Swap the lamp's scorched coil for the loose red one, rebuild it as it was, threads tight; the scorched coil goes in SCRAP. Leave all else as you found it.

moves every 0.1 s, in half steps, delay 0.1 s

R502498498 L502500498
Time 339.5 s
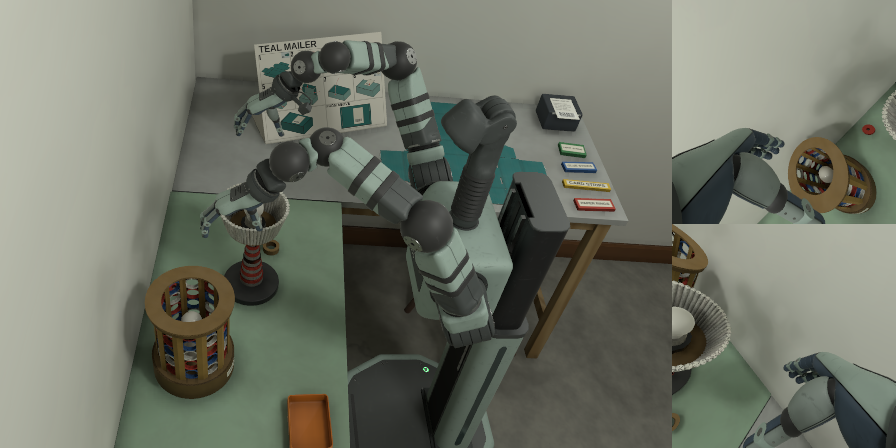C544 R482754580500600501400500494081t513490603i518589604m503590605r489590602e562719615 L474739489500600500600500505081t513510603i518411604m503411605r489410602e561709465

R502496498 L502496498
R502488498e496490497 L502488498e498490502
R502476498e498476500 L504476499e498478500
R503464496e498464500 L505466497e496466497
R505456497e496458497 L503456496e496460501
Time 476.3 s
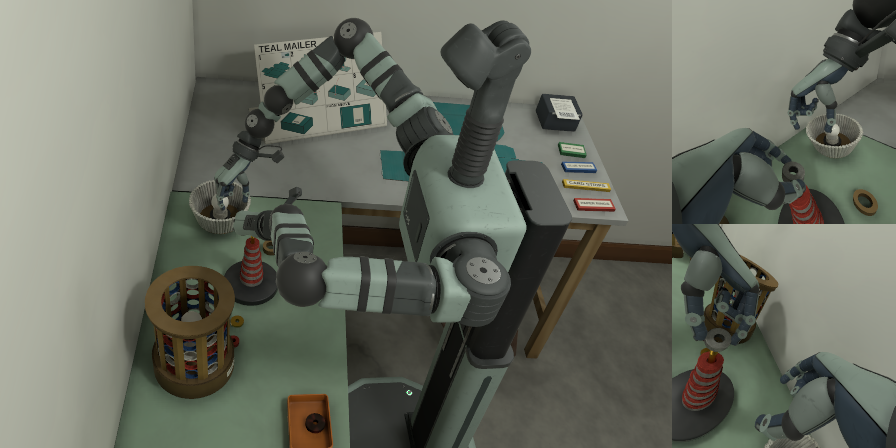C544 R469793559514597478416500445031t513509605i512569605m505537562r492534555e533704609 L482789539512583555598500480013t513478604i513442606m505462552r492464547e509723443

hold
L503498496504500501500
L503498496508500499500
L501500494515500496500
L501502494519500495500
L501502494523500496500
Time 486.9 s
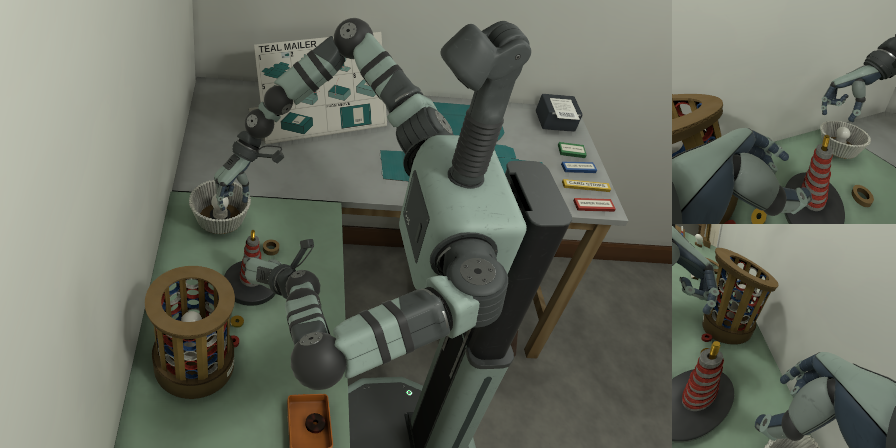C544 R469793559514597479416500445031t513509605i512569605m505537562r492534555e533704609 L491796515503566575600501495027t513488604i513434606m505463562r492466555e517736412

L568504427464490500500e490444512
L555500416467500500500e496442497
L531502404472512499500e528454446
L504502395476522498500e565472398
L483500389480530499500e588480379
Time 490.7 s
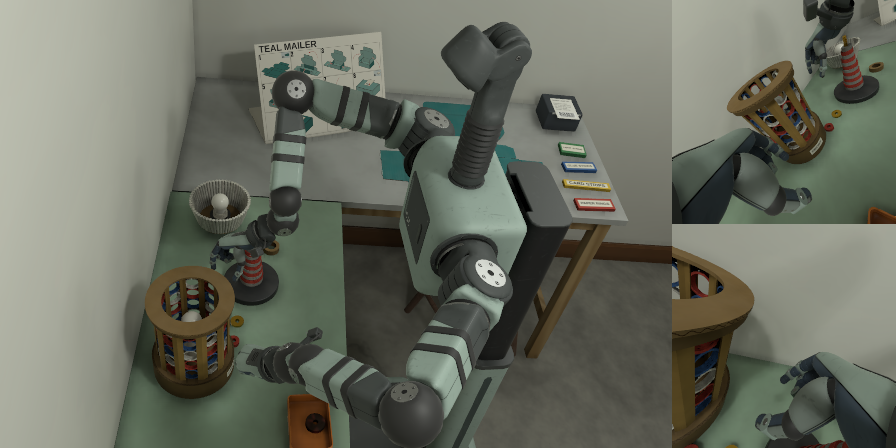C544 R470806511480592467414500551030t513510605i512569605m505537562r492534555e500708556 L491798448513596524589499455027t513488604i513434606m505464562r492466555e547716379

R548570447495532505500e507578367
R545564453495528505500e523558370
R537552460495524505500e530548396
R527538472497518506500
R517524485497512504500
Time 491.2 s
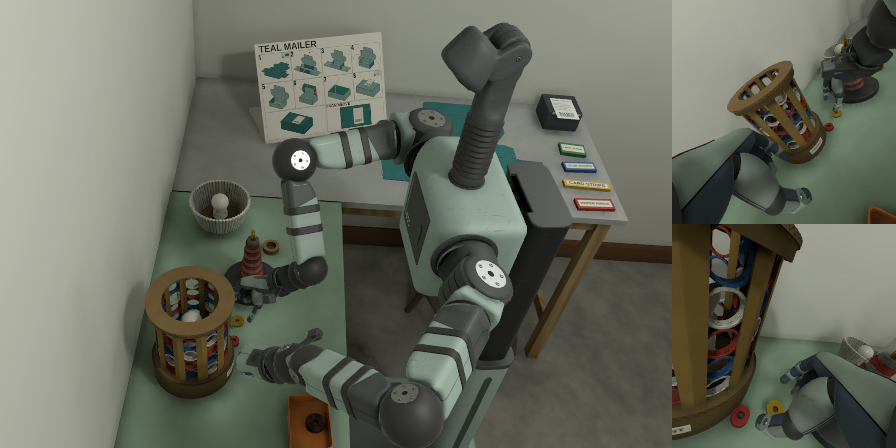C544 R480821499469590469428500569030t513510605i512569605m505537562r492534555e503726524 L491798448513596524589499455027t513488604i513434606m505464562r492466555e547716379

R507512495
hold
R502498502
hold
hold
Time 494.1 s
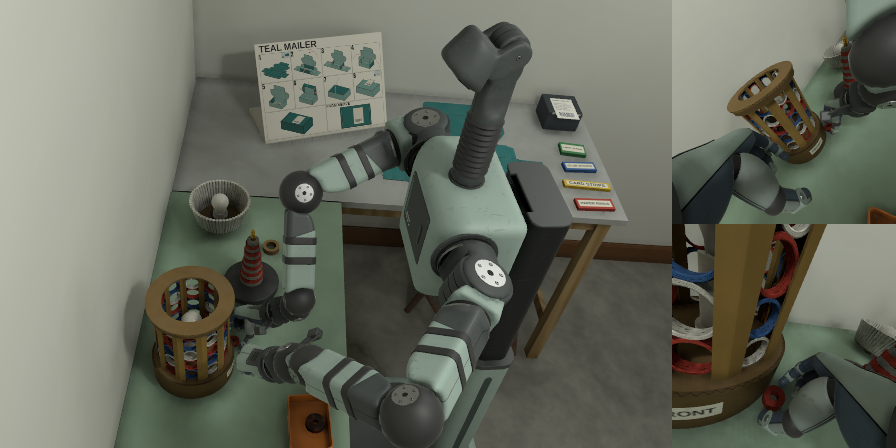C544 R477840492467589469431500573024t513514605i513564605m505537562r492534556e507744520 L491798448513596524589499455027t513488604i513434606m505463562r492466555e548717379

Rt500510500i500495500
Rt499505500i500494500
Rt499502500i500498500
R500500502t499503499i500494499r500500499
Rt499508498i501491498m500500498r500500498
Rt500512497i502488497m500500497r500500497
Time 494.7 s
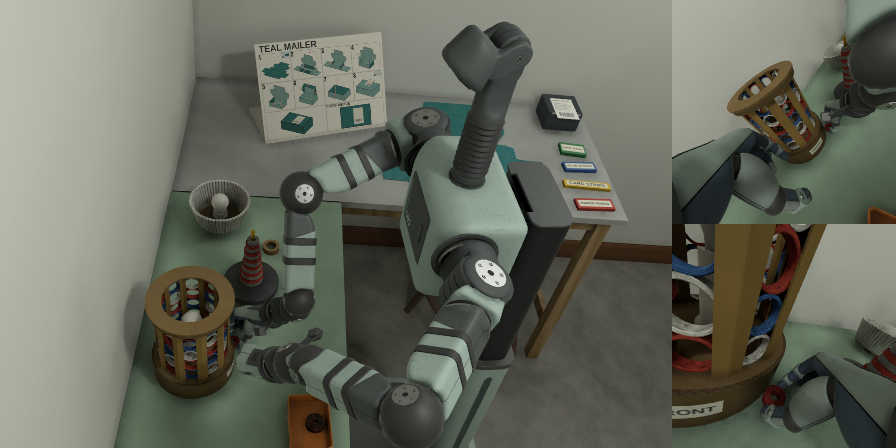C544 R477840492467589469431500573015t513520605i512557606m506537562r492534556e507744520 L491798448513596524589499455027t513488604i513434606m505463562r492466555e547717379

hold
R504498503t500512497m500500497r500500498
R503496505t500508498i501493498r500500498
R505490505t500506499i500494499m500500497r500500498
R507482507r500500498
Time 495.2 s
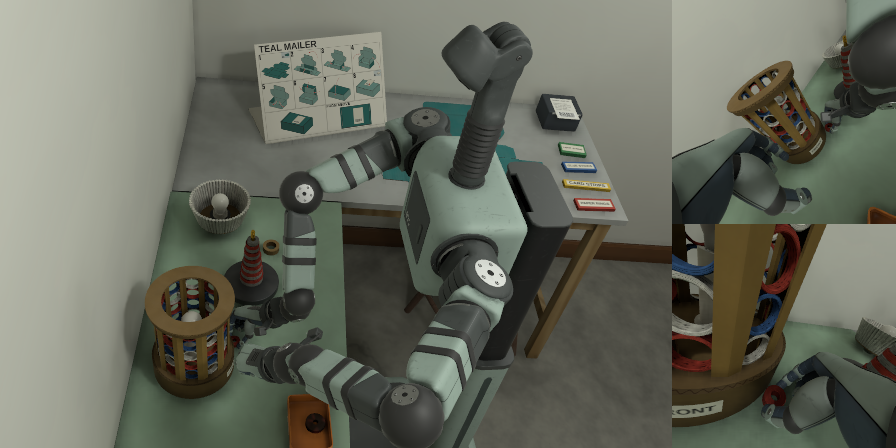C544 R477840492467589469431500573013t513521604i513556606m506537558r492534552e507744520 L491798448513596524589499455027t513488604i513434606m505464562r492466555e547717379

R510472510r500501498
R514464513
R516454515
R515446517500498500500
R517438521500490500500e486436508
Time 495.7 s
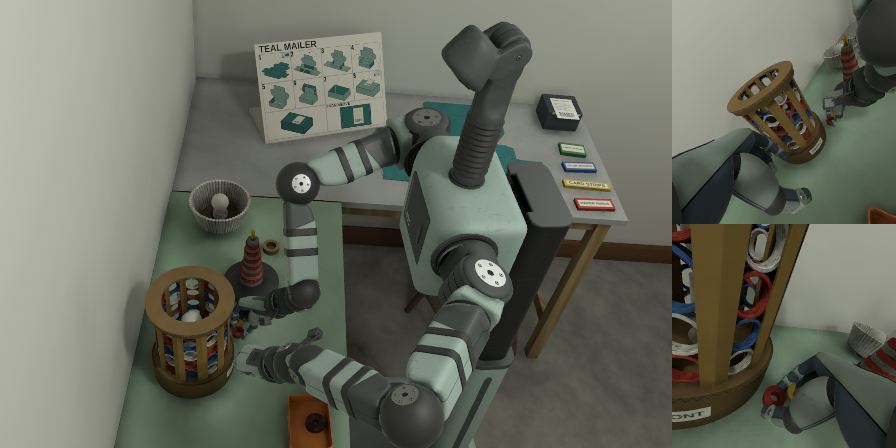C544 R479832494467589469431500572014t513520605i512557606m506537556r492535549e505739522 L491798448513596524589499455027t513488604i513434606m505464562r492466555e548717379

R515428531500480500500e484410511
R513414541500466500500t501507499i501493498e486388532
R513406551500456500500t501508499i501492498e489376565
R515408553500454498500t501507498i501493498e493384600
R516414549500456498500t501509498i501493498
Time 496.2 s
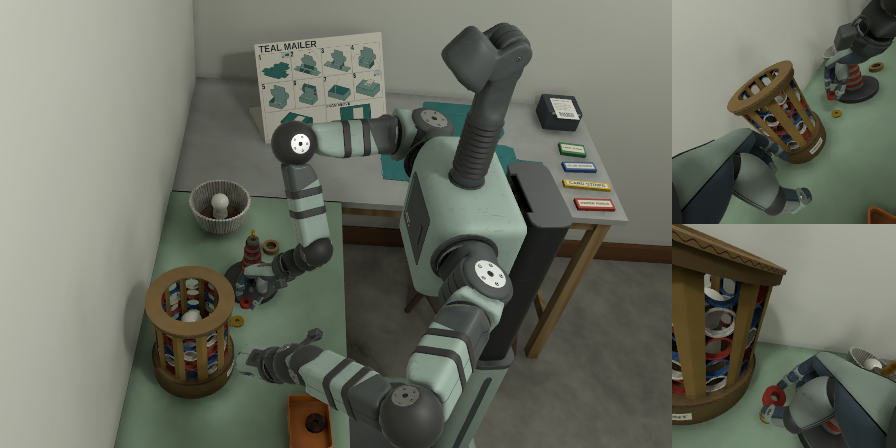C544 R483812503475589462416500554014t513520605i512556606m506537556r492535549e502714530 L491798448513596524589499455027t513488604i513434606m505464562r492466555e548717379

R514420547500458498500i501492498m500500499r500501499
R512424547500460500500e543410660
R510426546498460500500t501510498i502491498e566422658
R509432554498460500500t501511497i502489497m500501498r500500499e583450667
R502440569498460500500t501512497i502488497
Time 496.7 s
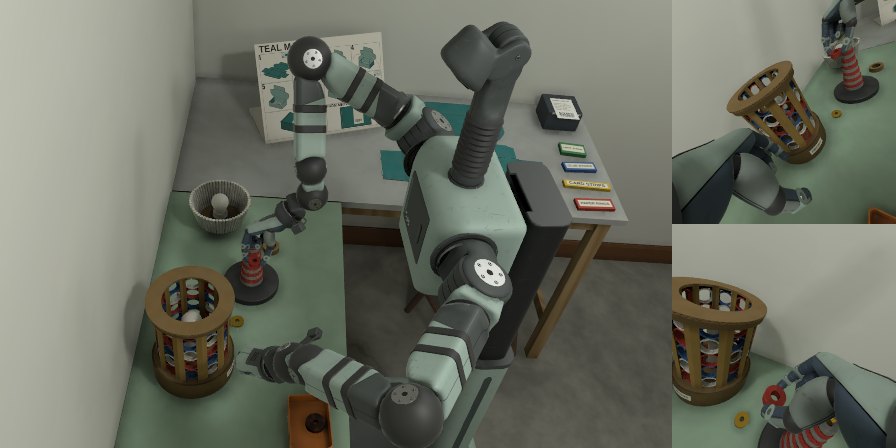C544 R485792516491590457402500521013t513521605i512557605m506537555r492536549e509689567 L491798448513596524589499455027t513488604i513434606m505463562r492466555e548717378

R493456584498462500500t501512497r500500499
R485474597498462500500t501510498i501489497
R481490600500466502500t501507499i501493498
R480502590500472502500t501506499m500499501
R484512568500478500500t501508498i501492498r500500501
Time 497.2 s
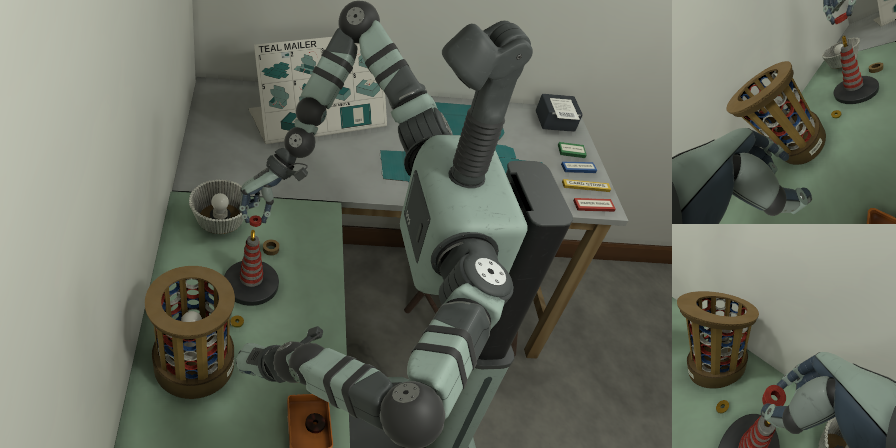C544 R483782538505589455401500488014t513521605i513556605m506538553r492536547e536691605 L491798448513596523589499455027t513488604i513434606m505464562r492466555e548717378

R492518537500486500500t501510498i501491498
R498520512502492500500t501508498i501492498
R503520494t500507499i501494499
R506518489t500506499m500500501
R506512489r500499501
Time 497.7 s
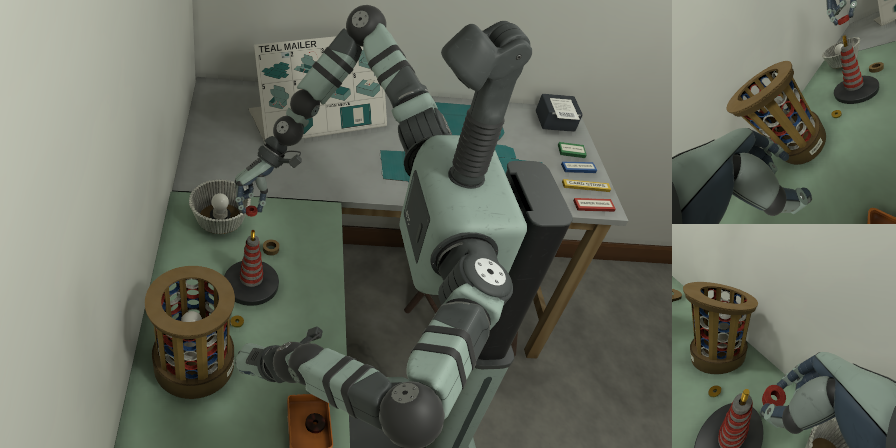C544 R480786547511589456403500477014t514521605i513557605m506537554r492536548e538696609 L491798448513596524589499455027t513488604i513434606m505463562r492466555e548717379

R503506492m500500501
Rm500500501
hold
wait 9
R504500499
hold
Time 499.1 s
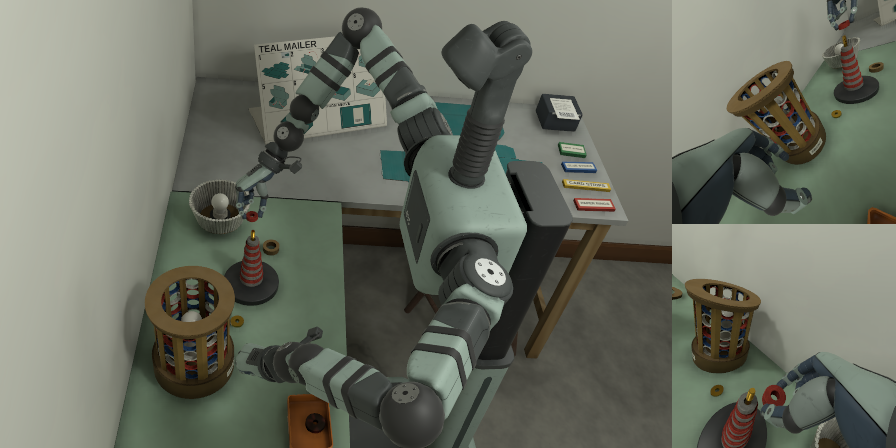C544 R481788546511589456403500477014t514521605i513557605m506537556r492535549e537697608 L491798448513596524589499455027t513488604i513434606m505463562r492466555e548717379

R502498498
hold
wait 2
R502500498
R503500496
R503500492
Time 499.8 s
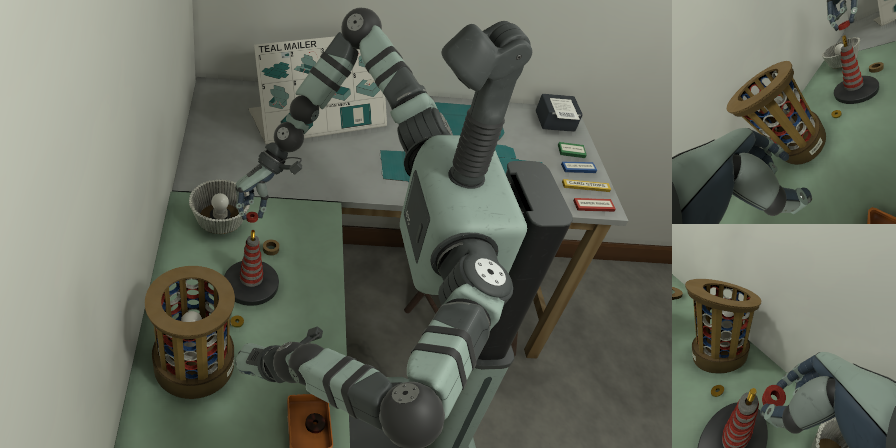C544 R481788545511589456403500477014t514521605i513557605m506537556r492535549e536697608 L491798448513596524589499455027t513488604i513434606m505463562r492466555e548717379

R504500490
R504500489
R504500489
R504502490
R504502490
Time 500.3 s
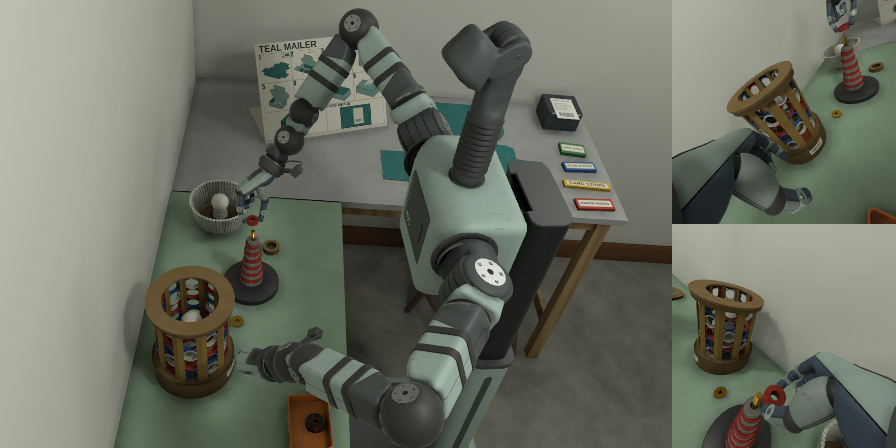C544 R481789543511589456403500477014t514521605i513557605m506537556r492535549e535697607 L491798448513596524589499455027t513488604i513434606m505464562r492466555e548717379

R504500489
R504500489
R504502490
R504502490
R504502490
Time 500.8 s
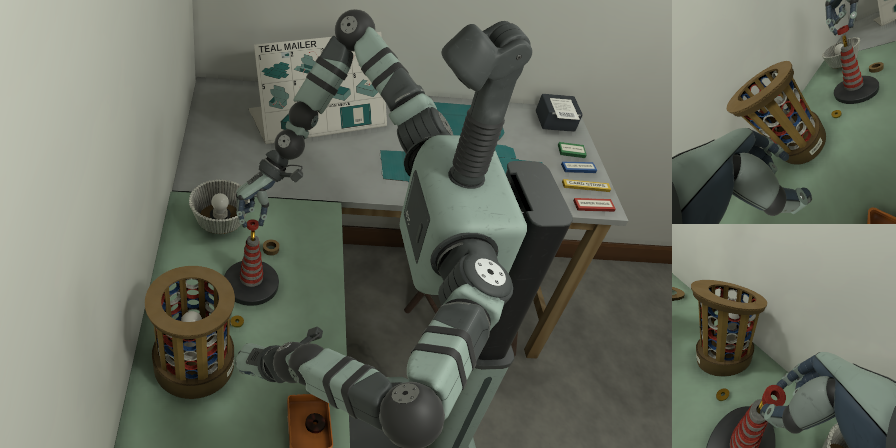C544 R482790540511589456403500477014t514521605i513557605m506537556r492535549e533697606 L491798448513596524589499455027t513488604i513434606m505463562r492466555e548717379

R504502490
R503502492
R503504496
R502504498
R502506500
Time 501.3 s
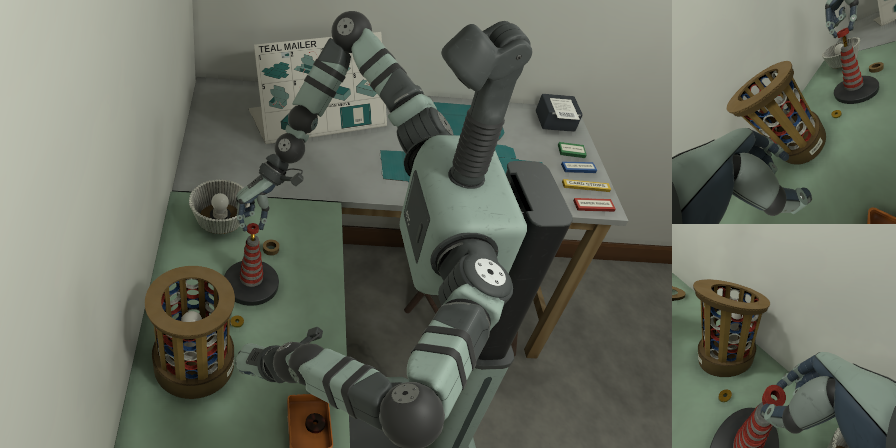C544 R482791538511589456403500477014t514521605i513557605m506537556r492535549e531697605 L491798448513596524589499455027t513488604i513434606m505463562r492466555e548717379

R502506500
R502506500
R502504500
R502506500
R502506500
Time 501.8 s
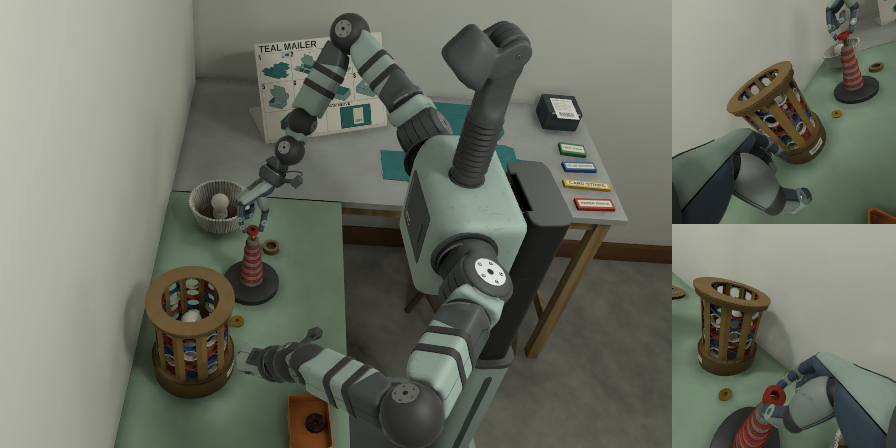C544 R482792538511589456403500477014t514521605i513557605m506537556r492535549e530699605 L491798448513596524589499455027t513488604i513434606m505463562r492466555e548717379

R502506500
R502504500
R502504500
hold
hold
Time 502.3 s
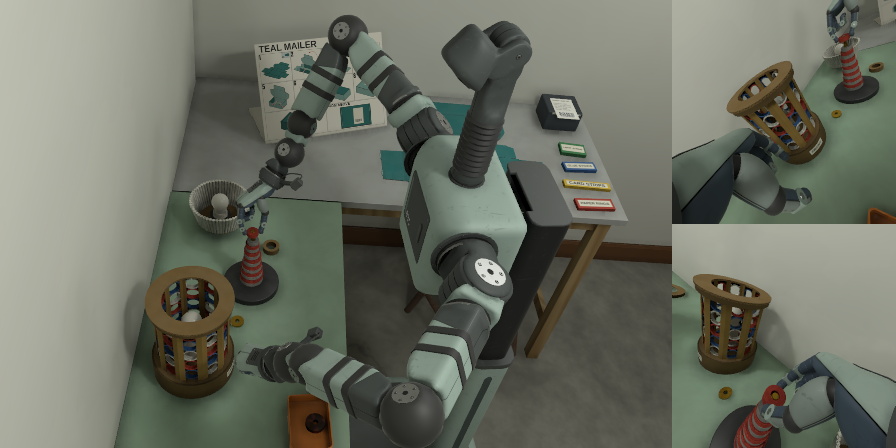C544 R482794538511589456403500477014t514521605i513557605m506537556r492535549e529700604 L491798448513596524589499455027t513488604i513434606m505463562r492466555e548717379

hold
R502500500
R502504500
R502508500
R504512501
R504512501
R502512500t500505499i500495499
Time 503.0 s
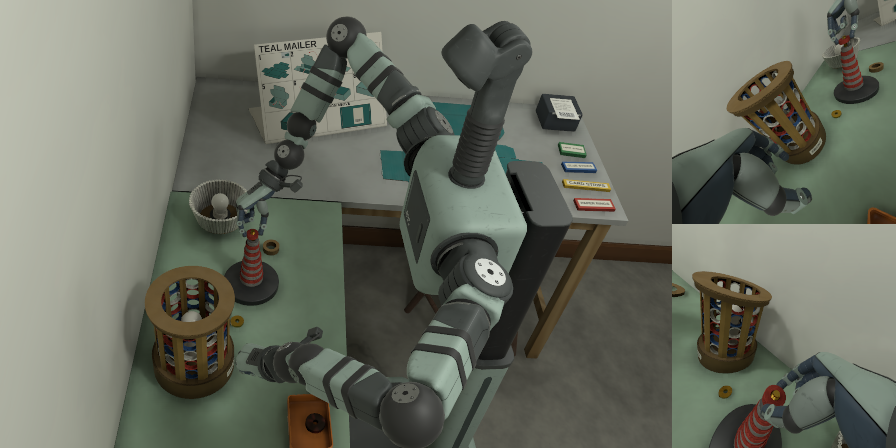C544 R482796538511589456403500477014t514521605i513557605m506537556r492535549e528701604 L491798448513596524589499455027t513488604i513434606m505463562r492466555e548717379

R502510500t500502500i500498500
R502506500t500499500i500501500
hold
R502500500t500499500i500501500
Rt500499500i500501500
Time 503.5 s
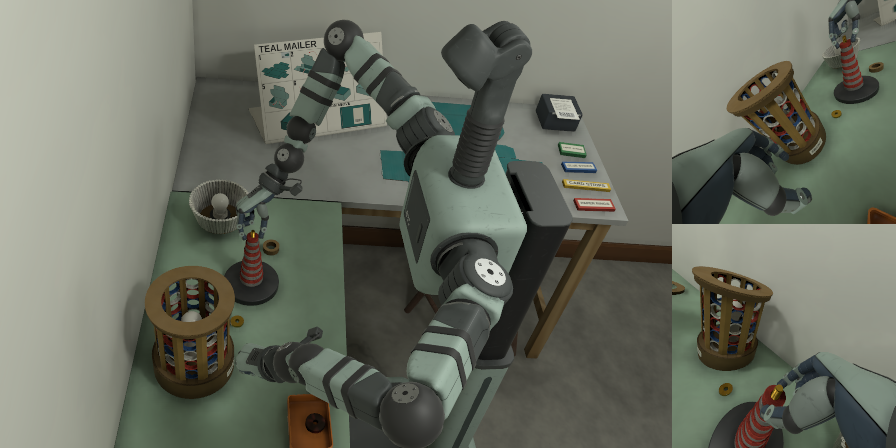C544 R482798538511589456403500477016t513519605i513558606m506537556r492535549e527703604 L491798448513596524589499455027t513488604i513434606m505463562r492466555e548717379

Rt500497500i500503500
Rt500494500i500506500m500500502r500500502
Rt499493500i500507500m500500504r500499504
Rm500500505r500499504
Rr500499504
Rm499500503
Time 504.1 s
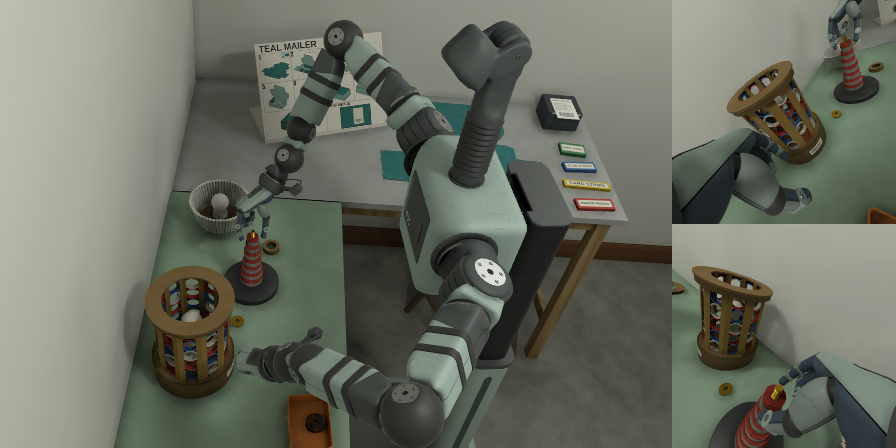C544 R482798538511589456403500477026t513512605i512566606m506537559r492534553e527703604 L491798448513596524589499455027t513488604i513434606m505464562r492466555e548717379

L504500503
Rm500500501 L511502508500500502500
R502498502t500501500 L521508518498502502500
L535514534495504503500
R501498506 L548520551493506503500
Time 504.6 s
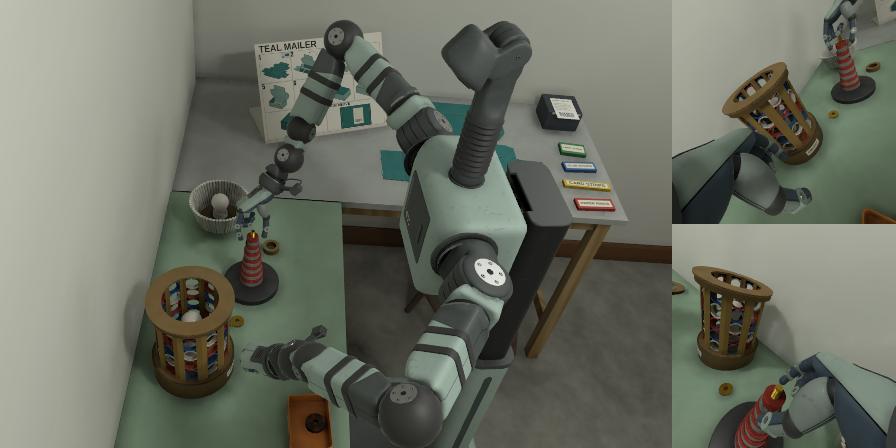C544 R482798538511589456403500477027t513512605i513566606m505537562r492533555e527703604 L494799451512597522589500455027t513488604i513434606m505463562r492466555e547717379

R500496512e509502508 L557526569491508505500
R499494518e512500510 L557530581491508507500
R496488526e516496511 L547532591491506505500
R494482533e524490514 L532532597491504505500
R495474542e533486518 L515530602493502505500
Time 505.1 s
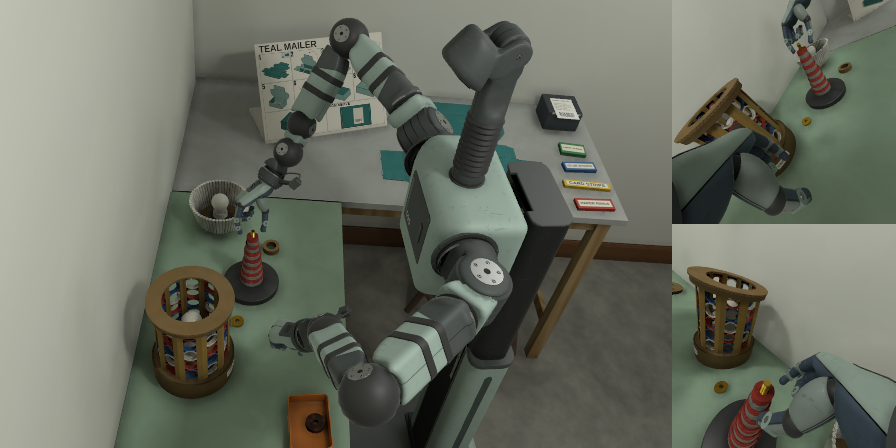C544 R481797542511589456403500477027t513512605i513566606m505537562r492533555e530702606 L506807471509599514586499449027t513488604i513434606m505463562r492466555e533721388

R498466546e541482519 L502528604493500507500
R504458549e548480518 L490526602493500507500
R510456548e550478517 L479526596493500505500
R514456549e552476515 L460524578493498505500
R514458545e545472508 L441522561491496505500
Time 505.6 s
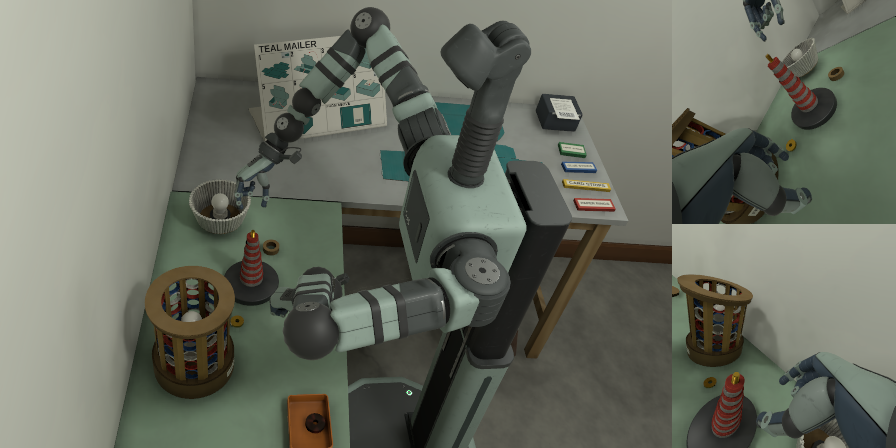C544 R481787556510589456403500477027t513512605i513566606m505537562r492533555e542698612 L504815497505600508586499449027t513488604i513434606m505464562r492466555e513727419

R514462539e531464495 L417520542491494505500
R513468533e517460487 L407516533493494505500
R508478522e507468485 L411514523495494505500
R506484513e500480488 L426512518495496503500
L449508511497496504500
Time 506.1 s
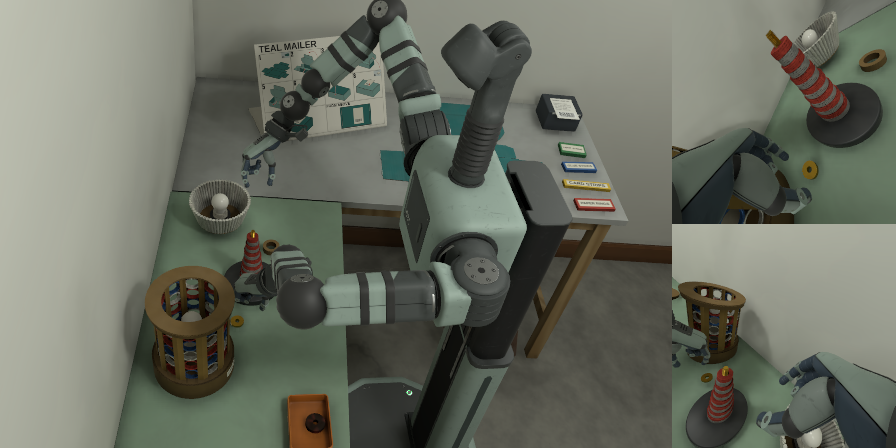C544 R483780565510589456403500477027t513512605i513566606m505537562r492533555e550689611 L482820507502600501589499454027t513488604i513434606m505463562r492466555e509730437

L470502507
L489500502
hold
hold
hold
hold
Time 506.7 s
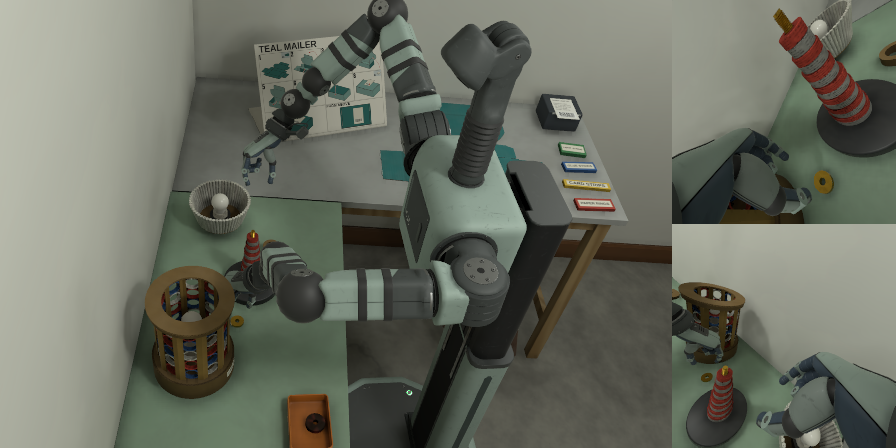C544 R483779565510589456403500477027t513512605i513566606m505537562r492533555e550688610 L476821509500600500589500455027t513488604i513434606m505463562r492466555e509731441

L501500496
hold
R503498496
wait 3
Lt500501500i500498500
Lt499506501i499492501
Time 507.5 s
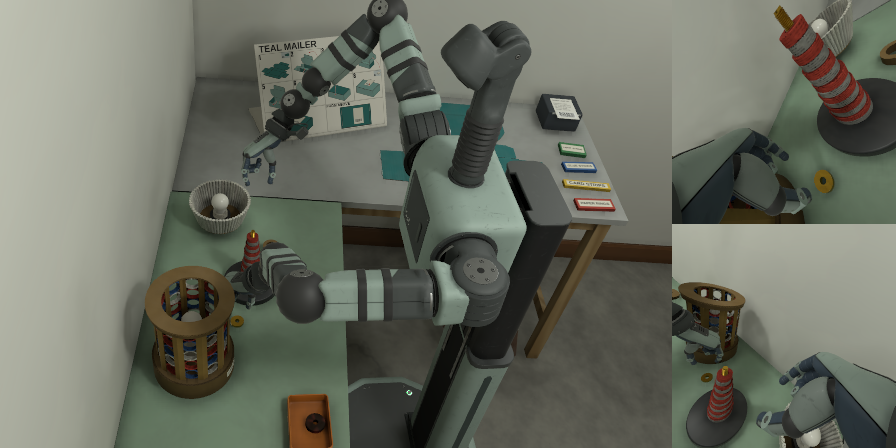C544 R483779565510589456403500477027t513512605i513566606m505537562r492533555e550688610 L476821509500600500589500455027t513488604i513434606m505463562r492466555e509731440

Lt500514501i500485500
Lt500519499i500482498
Lt500516498i500486498
Li500492498
hold
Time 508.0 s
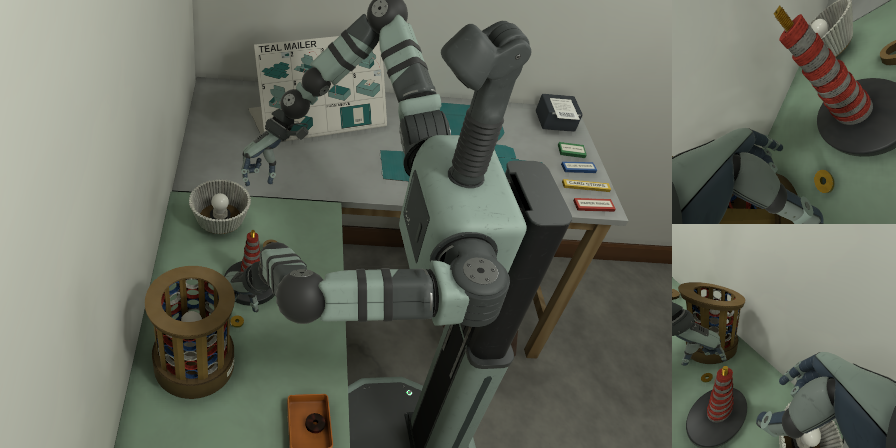C544 R483779565510589456403500477027t513512605i513566606m505537562r492533555e550688610 L476821509500600500589500455058t513508604i512412604m505463562r492466555e509731440

hold
Li500501500
Lt500497501i500504501
Lt500493501i500506499
Lt500491499i500507494
Lt500490494i500509490
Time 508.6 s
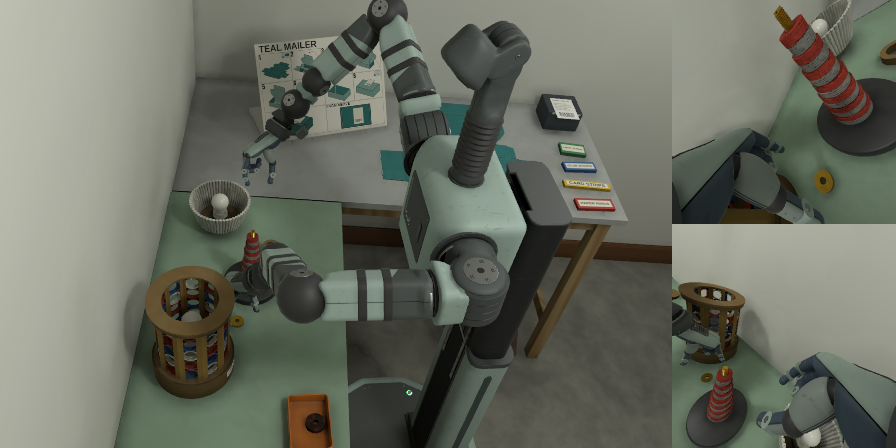C544 R483779565510589456403500477027t513512605i513566606m505537562r492533555e550688610 L476821509500600500589500455054t512508604i512418606m505463562r492466555e509731440

Lt500489489i500508487
Lt500489488i500508491
Lt500496493i500503495
Lt500496496i500503499
Lt500499500i500501500
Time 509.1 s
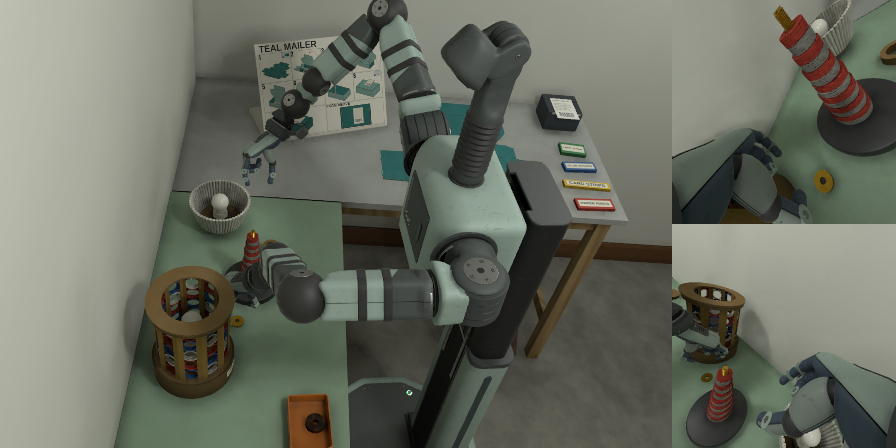C544 R483779565510589456403500477027t513512605i513566606m505537562r492533555e550688610 L476821509500600500589500455031t513491592i513432592m505463562r492466555e509731440

Lt500498500i500503499m500500499r500500499
Lt500500499i500501500m499500500r499500500
Lt500501500m500500501r500500501
Lt500498500i500503500m500500499r500500499
Lt500498499i500499500m501500500r501500500
Li500499500
Lm500500501r500500501
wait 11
L502504498
L502510498
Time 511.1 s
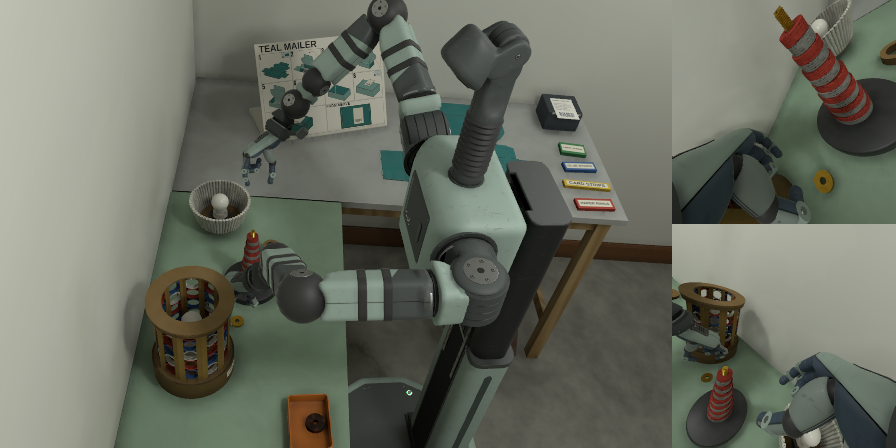C544 R483779565510589456403500477027t513512605i513566606m505537562r492533555e550688610 L476821509500600500589500455027t513488590i513434591m505463563r492466556e509731440

L502522498
L504532501
L504544501498500500500
L502550498
L502548500
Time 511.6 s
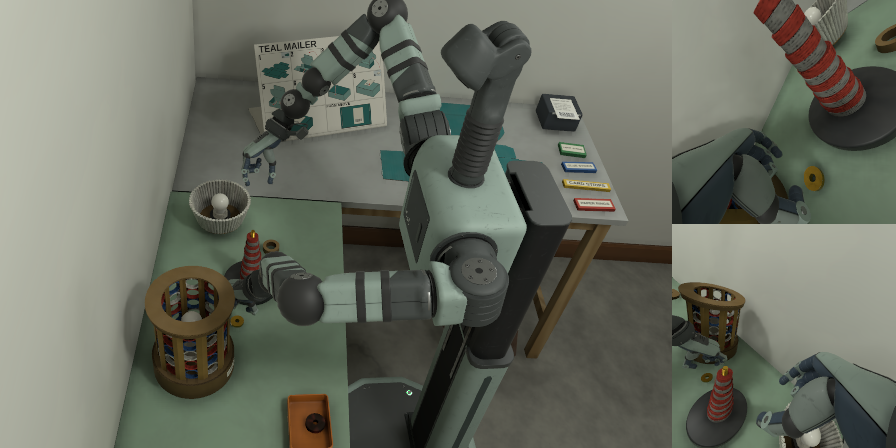C544 R483779565510589456403500477027t513512605i513566606m505537562r492533555e550688610 L476829509501600499589499455027t513488590i513434591m505463563r492466556e509736443

L502544498
L502536498
L502530498
L502522498
L502516498
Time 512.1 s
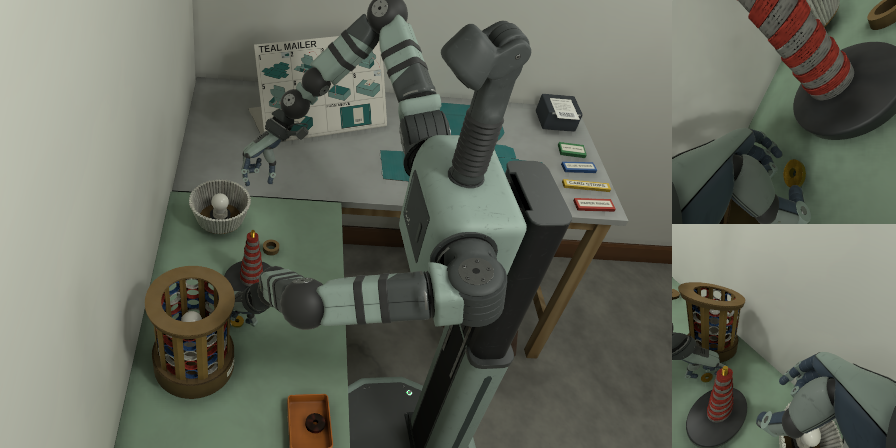C544 R483779565510589456403500477027t513512605i513566606m505537562r492533555e550688610 L476840509501600499589499455027t513488590i513434591m505463563r492466556e511743446

L502510498
L502506498
L502502498
hold
hold
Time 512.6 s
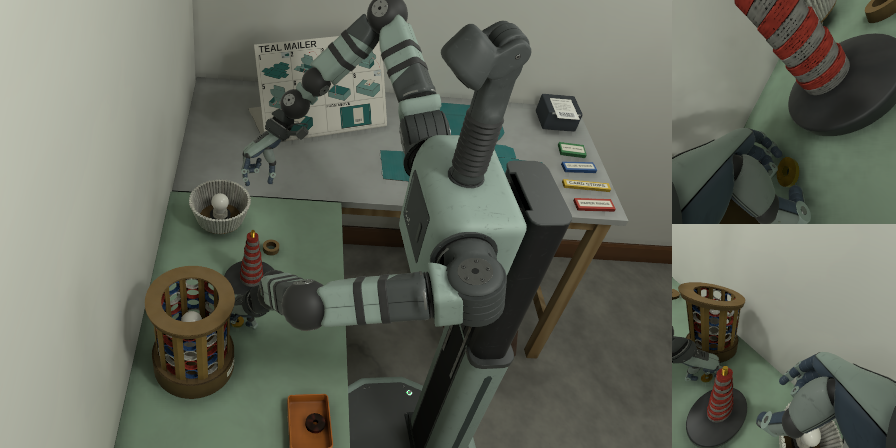C544 R483779565510589456403500477027t513512605i513566606m505537562r492533555e550688610 L476842509501600499589499455027t513488590i513434591m505463563r492466556e512745447

hold
L502500498
hold
L502502498
hold
L502502498
hold
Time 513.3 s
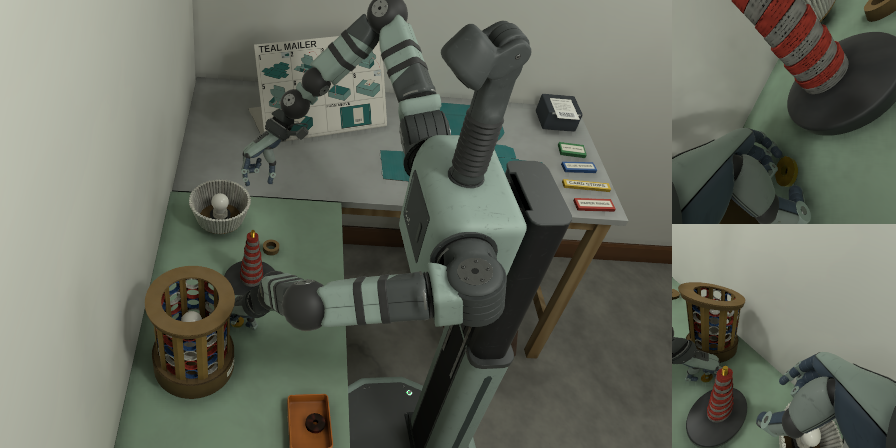C544 R483779565510589456403500477027t513512605i513566606m505537562r492533555e550688610 L476843509501600499589499455027t513488590i513434591m505463563r492466556e512746447

L502500498
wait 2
Lt500498500i500503500
Lt501496500i501505500
hold
Lt501497500i501505500
Lt500498500i500505500
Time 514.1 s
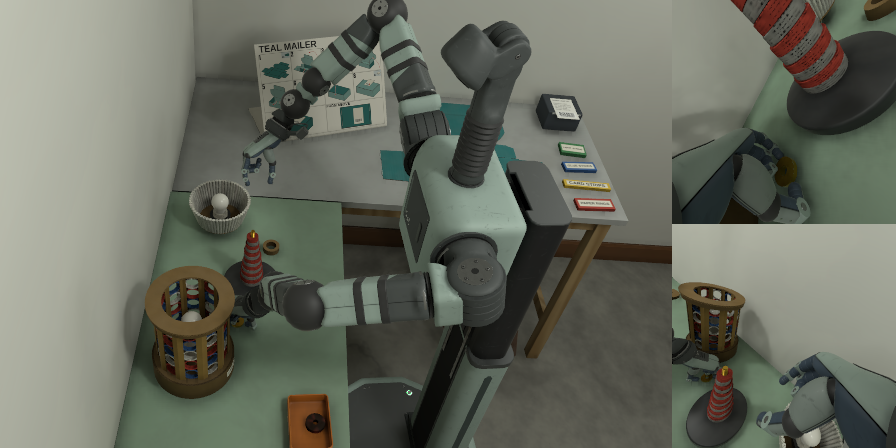C544 R483779565510589456403500477027t513512605i513566606m505537562r492533555e550688610 L476843509501600499589499455021t514484590i514438591m505463563r492466556e512746447

Li500505500
Lt500498500i500505500
L502500498t499500500i500501500m500500499r500500499
Lt500497499i501503498m500500498r500500498
L502502498t500497499m500500497r500500497
Lt501495499i501506498m500500497
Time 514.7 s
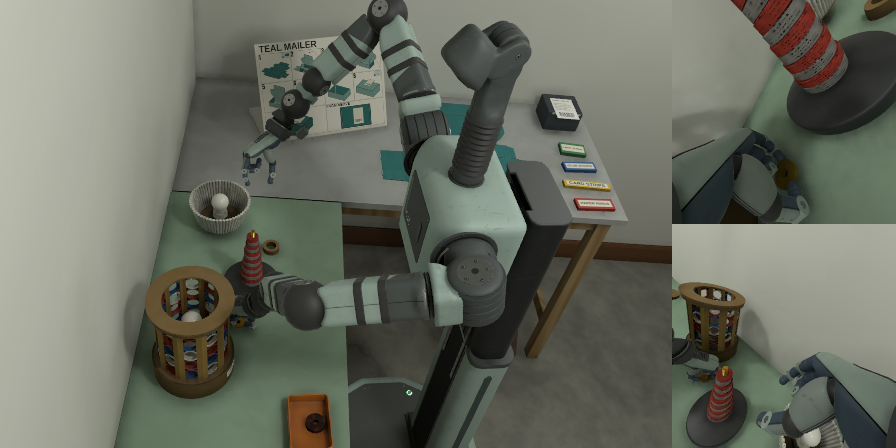C544 R483779565510589456403500477027t513512605i513566606m505537562r492533555e550688610 L476843509501600499589499455018t514483591i514442592m505463562r492466555e512746447

Lm500500497r500500498
Lt500496499m500500497r500500498
Lr500500498
Lm500500497r500500498
hold
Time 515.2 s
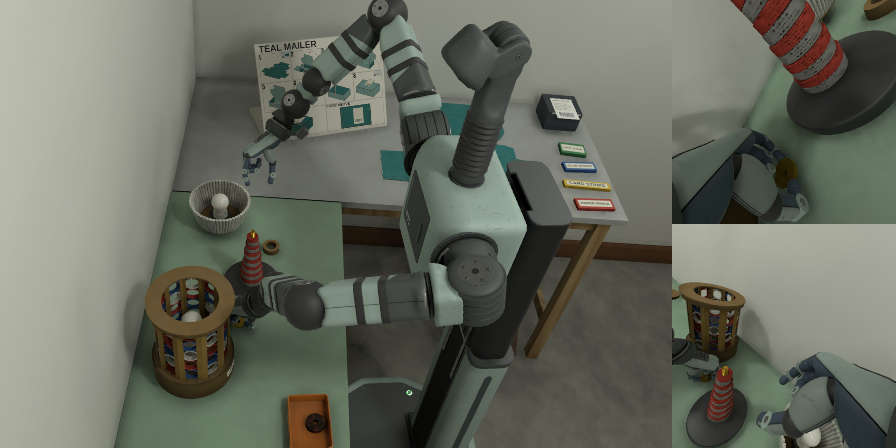C544 R483779565510589456403500477027t513512605i513566606m505537562r492533555e550688610 L476843509501600499589499455016t514482591i514442591m505463557r492466551e512746447

Lm500500498r500500498
Lm500500498r500500498
hold
hold
Lm500499499r500499499
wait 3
Lr500499499
hold
hold
L502498498
L502496498
L500492498
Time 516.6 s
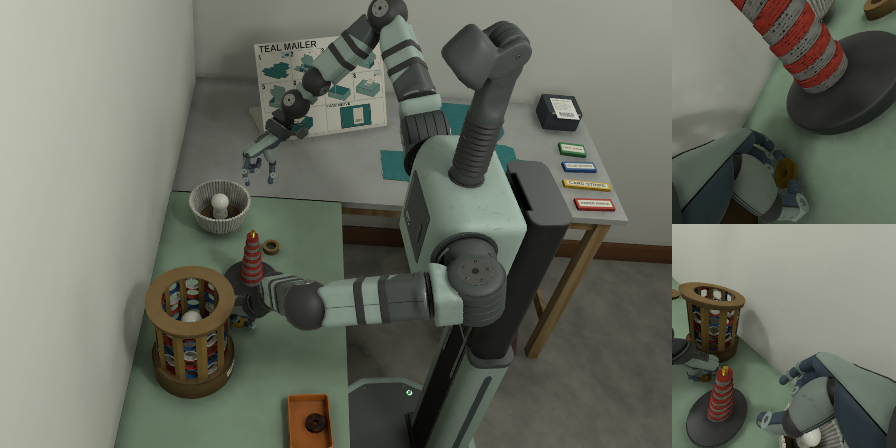C544 R483779565510589456403500477027t513512605i513566606m505537562r492533555e550688610 L476843509501600499589499455017t514481591i514442592m505462553r492464547e512746447

L500486498
L502482498
L502480498
L502478498
L502478498
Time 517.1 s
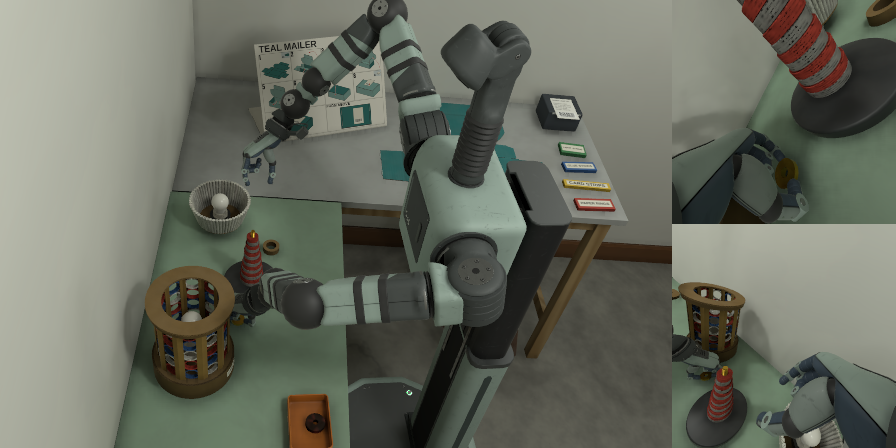C544 R483779565510589456403500477027t513512605i513566606m505537562r492533555e550688610 L476841509501600499589499455017t514481591i514442592m505462553r492464547e511744446

L504478499
L508476499
L514472498
L516470499
L518470499
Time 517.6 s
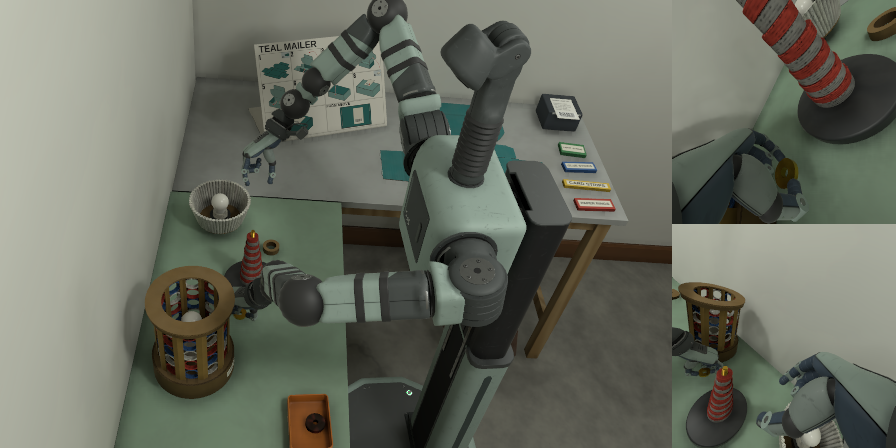C544 R483779565510589456403500477027t513512605i513566606m505537562r492533555e550688610 L477835509501600499589499455017t514481591i514442592m505462553r492464547e510739445

L518474499
L514480498
L510488500
L504492499
hold
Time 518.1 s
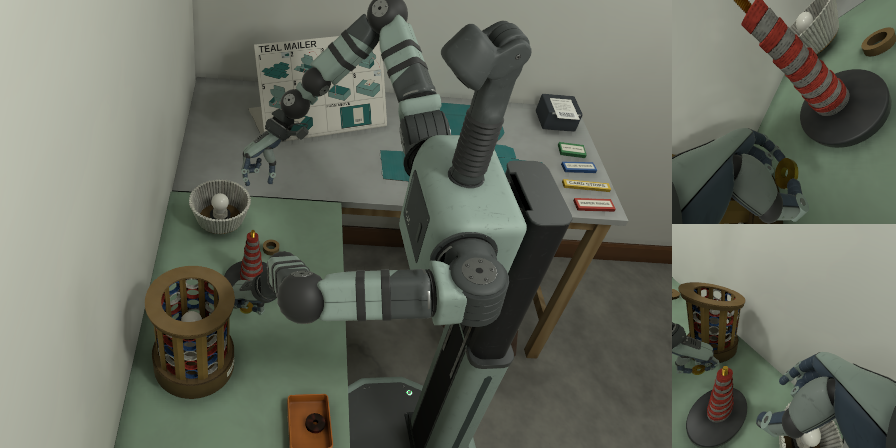C544 R483779565510589456403500477027t513512605i513566606m505537562r492533555e550688610 L481829509501600499589499455017t514481591i514442592m505462553r492464547e509735443

hold
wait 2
L506496499502500500500
L512494500
L520488499504498501500
L530484501508498499500e501502482
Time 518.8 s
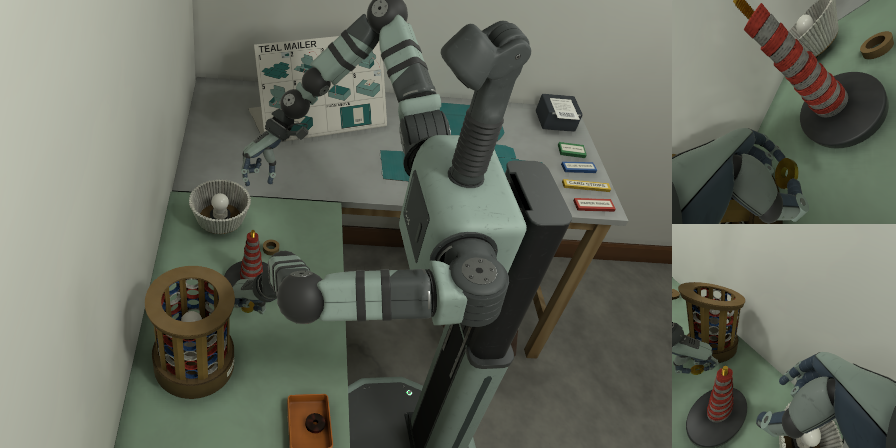C544 R483779565510589456403500477027t513512605i513566606m505537562r492533555e550688610 L482828510501600500589500455017t514481591i514442592m505462553r492464547e509735443

L538478501511496498500
L546476502511496498500
L548472502513496498500
L550472503513496498500
L550472503513496496500
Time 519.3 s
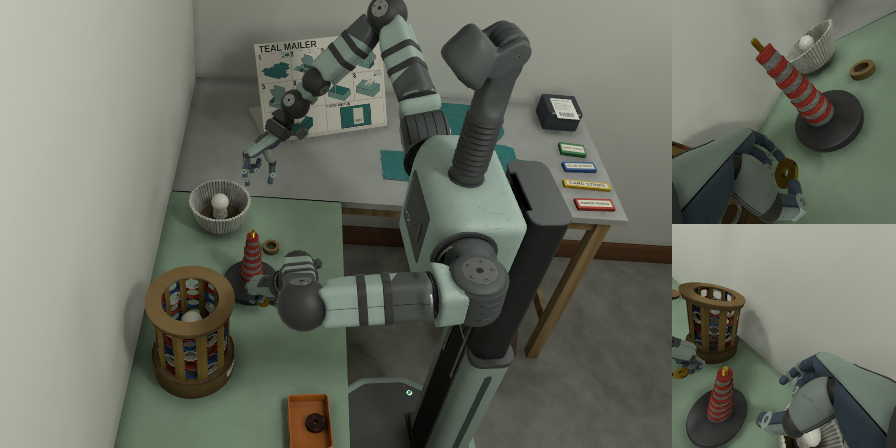C544 R483779565510589456403500477027t513512605i513566606m505537562r492533555e550688610 L492822511502600509591502458017t514481591i514442592m505462553r492464547e509734438

L550472503513496496500
L546474502517496497500e504506474
L543478499519494497500
L533484496523492494500
Rt500498500i500502500 L524488492530490493500
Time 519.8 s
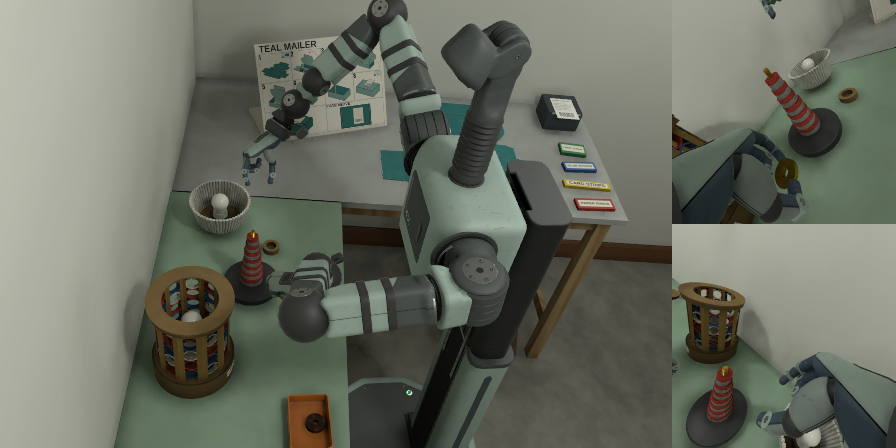C544 R483779565510589456403500477027t513512605i513566606m505537562r492533555e550688610 L504816512504597523593505463017t514481591i514442592m505462553r492464547e510734432

R507500497497502495500t500496500i500504500 L516492489534490494500
R509504493493504491500e487498494 L510494488538488492500
R516512489490510486500e480494488 L506496487540488491500
R523518486485514479500e474494485 L502498486542486493500
R530522481480518472500e473502489 L502498488542486493500
